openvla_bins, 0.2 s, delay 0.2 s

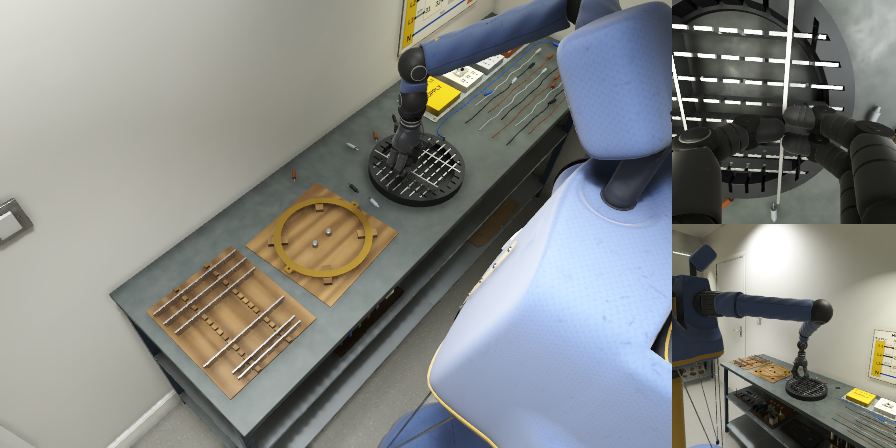R 213 -171 1620, 2 63 78, -67 58 -45, 0, tips 0 -11 159, 15 9 160, -15 9 160. Camera 1233, 0 -62 -79

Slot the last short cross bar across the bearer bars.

128 129 131 128 128 128 0 128 128 128 128 128 128 128 129 129
